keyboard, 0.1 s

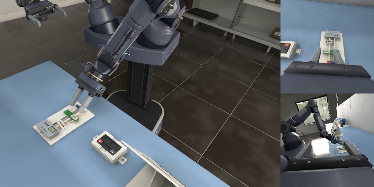R -352 359 860, 73 7 -68, -68 11 -73, 110. L -201 568 552, -49 65 -58, -76 0 65, 41. Base. Camera 636, 5 66 75, 100 -7 0

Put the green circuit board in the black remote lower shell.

-
